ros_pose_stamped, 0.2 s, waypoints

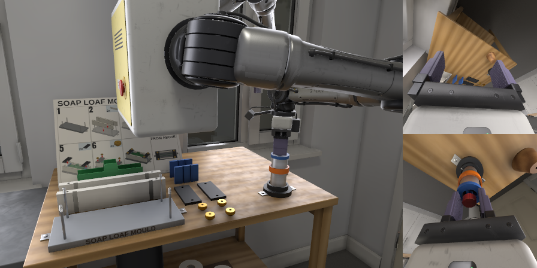R 358 -11 139, 0 0 -100, 64 76 0, 34. L 533 320 277, 0 0 -100, 36 -93 0, 94. Base. Camera -162 -673 387, 36 90 -24, 93 -37 0
right_pose: {position: {x: 0.3579, y: -0.0113, z: 0.1394}, orientation: {x: -0.343, y: -0.939, z: 0.001, w: 0.001}}
right_gripper: {position: 0.0343}
left_pose: {position: {x: 0.5326, y: 0.3199, z: 0.2769}, orientation: {x: 0.983, y: 0.183, z: 0.000, w: 0.000}}
left_gripper: {position: 0.0940}
base: {forward: 0.0000, left: 0.0000, turn_left: 0.000}

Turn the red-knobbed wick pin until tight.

right_pose: {position: {x: 0.3576, y: -0.0112, z: 0.1401}, orientation: {x: -0.127, y: -0.992, z: 0.001, w: 0.001}}
left_pose: {position: {x: 0.5326, y: 0.3200, z: 0.2770}, orientation: {x: 0.983, y: 0.183, z: 0.000, w: 0.000}}
base: {forward: 0.0006, left: -0.0004, turn_left: 0.000}
